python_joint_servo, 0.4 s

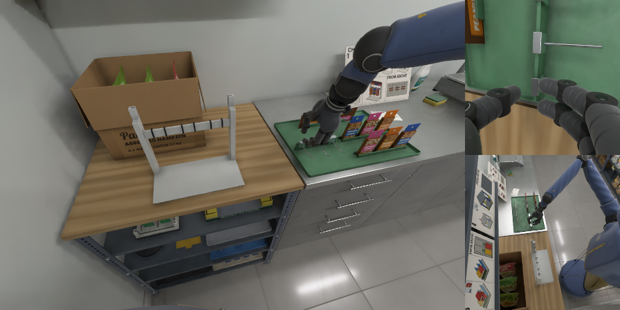R joints 125 29 -127 115 -49 5 -38, 768 -77 84, 26 16 -95, -81 -50 -31, 22, tips 0 -40 177, 15 4 174, -15 4 174. Torso joints 644. Base. Camera 135 21 553, 68 22 -70, 31 -95 0
arm.servo_j([2.176, 0.507, -2.219, 2.005, -0.857, 0.095, -0.667])
arm.gripper.move(0.022)
arm.move_thumb(0.000, -0.040, 0.177)
arm.move_index(0.015, 0.004, 0.174)
arm.move_middle(-0.015, 0.004, 0.174)
torso.move(0.644)
base.move(0.000, 0.000, 0.000)

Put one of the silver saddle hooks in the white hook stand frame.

arm.servo_j([2.143, 0.501, -2.223, 1.999, -0.841, 0.060, -0.679])
arm.gripper.move(0.021)
